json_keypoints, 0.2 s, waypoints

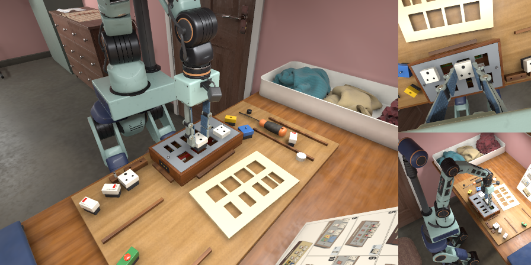R 402 49 893, 0 0 -100, 13 -99 0, 38. Base. Camera 802 -225 1278, -65 45 -61, 58 82 -1
{"arm": {"points": [402.5, 48.7, 1013.2, 398.3, 77.6, 893.2, 406.0, 19.6, 893.2]}, "base": [0.0, 0.0, 0.000]}

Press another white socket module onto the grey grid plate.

{"arm": {"points": [401.9, 48.6, 1013.5, 398.5, 72.9, 893.5, 405.1, 23.9, 893.6]}, "base": [-0.1, -0.1, 0.000]}
